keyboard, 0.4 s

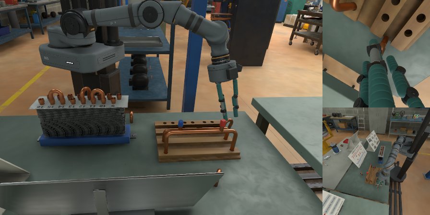R 272 415 694, 25 94 -24, -94 30 18, 36. Base. Camera 483, 2 49 87, 100 -3 0

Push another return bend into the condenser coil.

> d4 f22 s3
